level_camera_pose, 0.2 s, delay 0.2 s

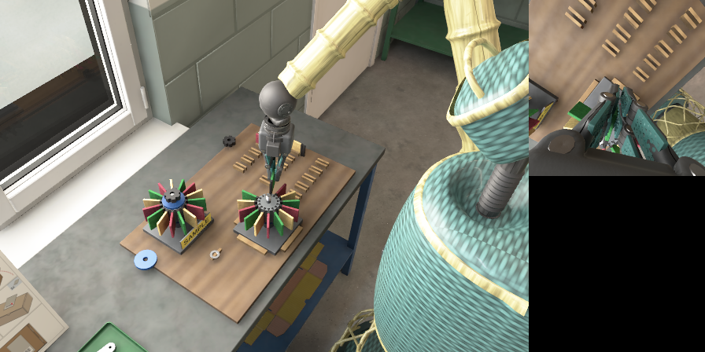R 30 895 868, -1 100 0, 98 1 -21, 6. Camera 1046, 0 73 69, 100 0 0
R507724467499600500598501479006

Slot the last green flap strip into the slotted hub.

R507726467499600500598501479000
